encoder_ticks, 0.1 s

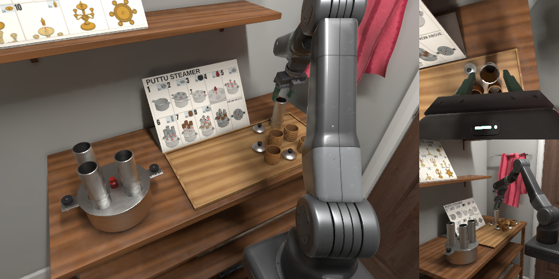R joints 22 48 65 8 51 -25, 656 -284 167, 29 0 -96, -1 -100 0, 64. Torso joints 494. Base. Camera -124 322 703, 73 -27 -63, -35 -94 -1
2298,2598,2785,2140,2629,1760,64,494,0,0,2048

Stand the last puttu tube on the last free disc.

2299,2612,2793,2143,2606,1755,64,494,0,0,2048
